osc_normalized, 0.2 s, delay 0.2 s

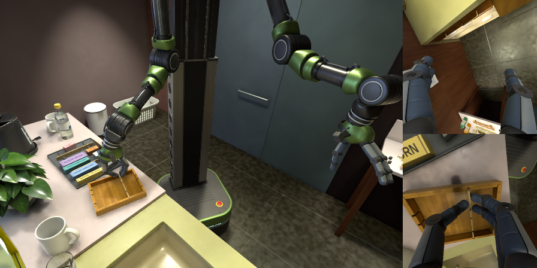R 250 -437 50, -2 13 -99, -21 97 13, 4, tips 0 -11 145, 12 10 146, -12 10 146. L 727 220 305, 48 0 -88, -88 0 -48, 126, tips 0 75 145, 12 -74 147, -12 -74 147. Base. Camera 1002 -383 711, -78 32 -54, 35 94 6

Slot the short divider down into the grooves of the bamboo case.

[0.170, 0.036, -0.001, -0.105, -0.016, -0.001, 1.00, 0.000, 0.020, -0.006, 0.000, 0.000, 0.000, 0.000, 0.000, 0.000, -0.002, 0.003, 0.001, 0.000, 0.000, 0.000, -1.00, 0.000, 0.000, 0.000, 0.000, 0.000, 0.000, 0.000, 0.000, 0.000, 0.000, 0.000, 0.000]
